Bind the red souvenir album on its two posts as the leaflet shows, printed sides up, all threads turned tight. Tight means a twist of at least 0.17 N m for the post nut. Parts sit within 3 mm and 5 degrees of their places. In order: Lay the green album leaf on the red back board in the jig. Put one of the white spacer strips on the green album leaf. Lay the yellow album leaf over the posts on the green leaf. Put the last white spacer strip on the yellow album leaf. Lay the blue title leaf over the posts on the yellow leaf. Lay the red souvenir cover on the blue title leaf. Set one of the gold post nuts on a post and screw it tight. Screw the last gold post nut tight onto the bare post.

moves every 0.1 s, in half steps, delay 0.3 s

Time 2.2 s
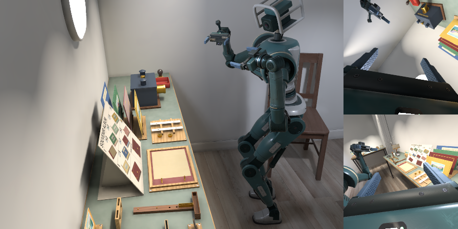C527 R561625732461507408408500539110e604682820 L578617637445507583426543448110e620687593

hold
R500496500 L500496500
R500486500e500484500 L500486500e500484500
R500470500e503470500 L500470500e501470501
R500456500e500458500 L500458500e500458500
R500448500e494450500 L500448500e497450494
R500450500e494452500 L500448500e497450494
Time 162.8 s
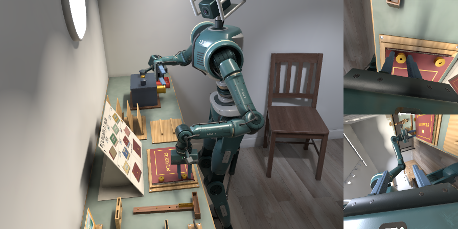C527 R485654668528516405497599516060e517660777 L505719536499600500400499490032e578664555

L500500500500386500500
L501500499500394500500
L500502500499434499500
L500500500499476499500
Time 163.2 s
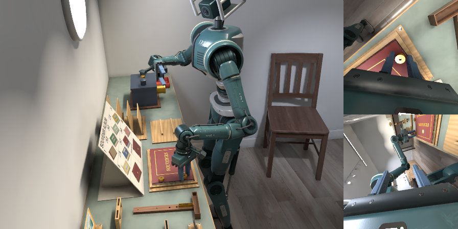C527 R485654668528516405497599516060e517660777 L505719536499600500440500420032e574674564

hold
hold
L500500500500516500468
L500500500500538500500e515484478
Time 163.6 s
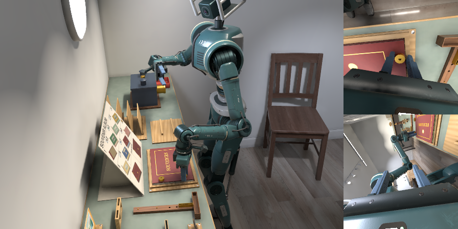C527 R485654668528516405497599516060e517660777 L505719536500600500477500403032e570680571

L500500500500570500500
L500500497500596500500
L499500499500610500500
L499500499499614501500e525450448
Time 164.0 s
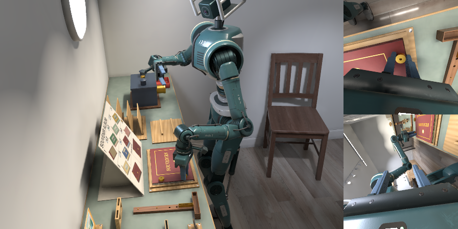C527 R485654668528516405497599516060e517660777 L505719536500600500459500409025e571678569

L500500500499616501500
L500500500500614500500
L500500500500612500500
L501500501500614500500
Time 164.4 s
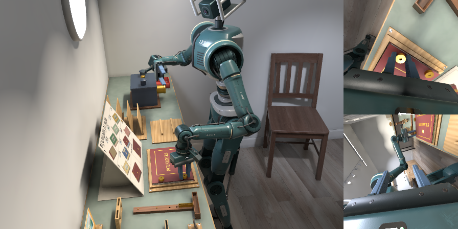C527 R485654668528516405497599516060e517660777 L505719536500600500406500466024e576670560

L501500501499614501500
L501500501499612501500
L501500501500612500500
L501500501500614500500
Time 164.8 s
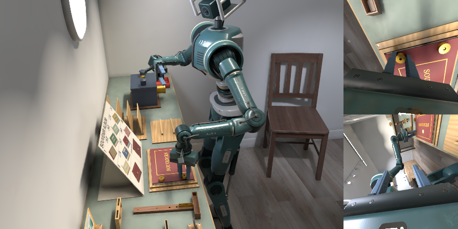C527 R485654668528516405497599516060e517660777 L505719536500600500412500547024e579660551

L501500501500614500500
L501500501500612500500
L500500500500612500500
L500500500500614500500e485454476
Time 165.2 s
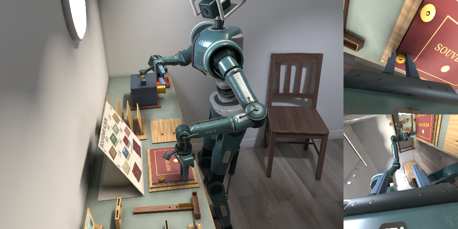C527 R485654668528516405497599516060e517660777 L505719536500600500476500597024e579650544

L500500500499614501500
L500502500499612501500
L500502500499612501500
L500502500499614501500
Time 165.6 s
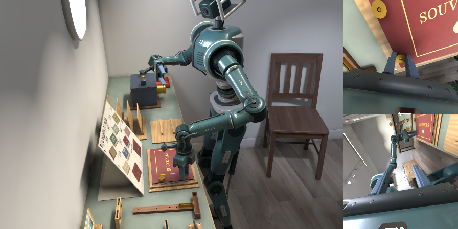C527 R485654668528516405497599516060e517660777 L505719536500600501556499583024e577641539

L500502500500614500500
L499502499500614500500
L497502500499612501500
L497502500500612503500
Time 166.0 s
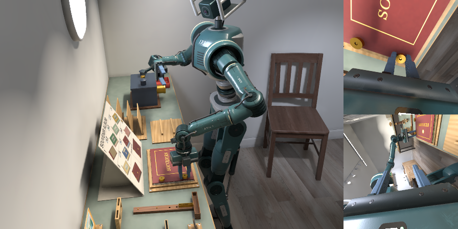C527 R485654668528516405497599516060e517660777 L505719536500600500599500514024e574633536

L497502500501614501500e487476493
L497502500501614501500
L497502500500614503500
L497502500500606503500e492486497
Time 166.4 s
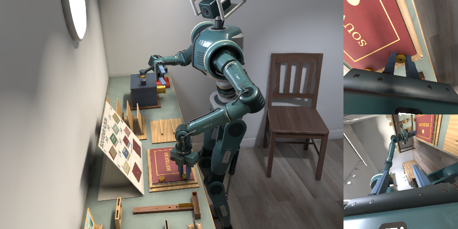C527 R485654668528516405497599516060e517660777 L506719536501600500577499436024e571628534

L497500503501566501500
L497500503501524501500
hold
hold
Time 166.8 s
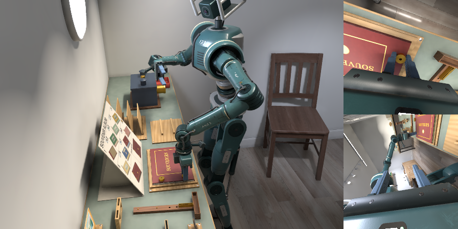C527 R485654668528516405497599516060e517660777 L506719536500600499510499400024e569624533

L499500501500484500510
L499500501500464500508
L497500500500430500500
L500500500500402500500
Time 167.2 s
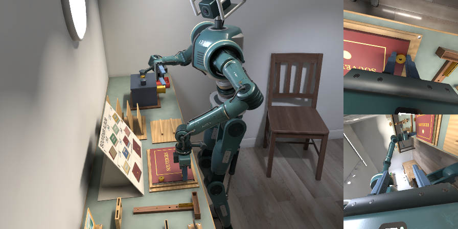C527 R485654668528516405497599516060e517660777 L505719536500600499507499400024e569623533

L500500500500390500500e508512503
L500500500500388500500
L499500499500386500500
L500500500500386500500
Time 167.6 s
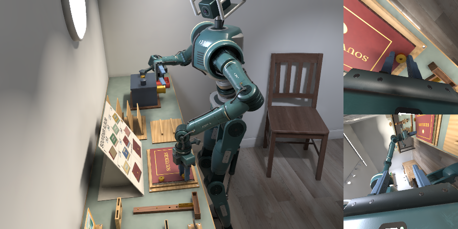C527 R485654668528516405497599516060e517660777 L505719536500600500559500419032e570625533

L501500499501386499500
L500500500501388499500
L500500500500388500500
L500500500499388499500
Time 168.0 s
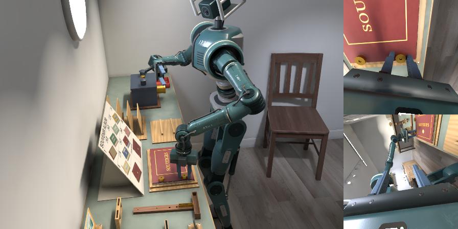C527 R485654668528516405497599516060e517660777 L505719536500600500599500490032e572629534

L500500500499386499500
L499500499500386500500
L500500500500386500500
L501500499501388499500
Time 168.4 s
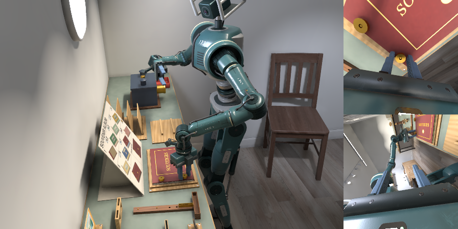C527 R485654668528516405497599516060e517660777 L505719536500600500575500566032e575636537

L501500499501388499500
L499500499500388500500
L499500499500386500500e505536523
L500500500500386500500
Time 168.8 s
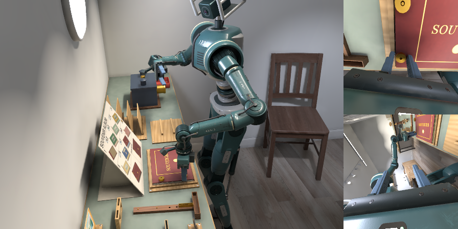C527 R485654668528516405497599516060e517660777 L505719536500600501501499600032e578645541

L501500499500388500500
L500500500500388500500
L500500500501386499500
L500500500501386499500
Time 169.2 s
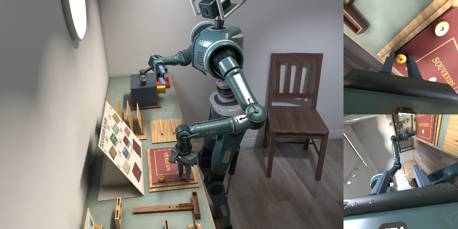C527 R485654668528516405497599516060e517660777 L505719536500600500426500567032e579653546

L500500500500388500500
L500500500500388500500
L500500497500388500500
L501500499500388500500
